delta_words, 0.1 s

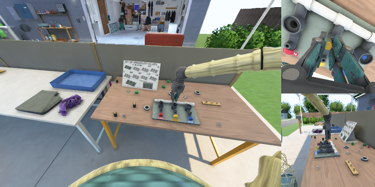R 277 540 562, 0 100 0, 100 0 2, 15. Base. Head 0 41. Camera 666, 0 65 76, 100 0 0

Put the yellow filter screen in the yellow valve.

R right 18 down 13 away 2 tipaway 0 close 4 B500500500
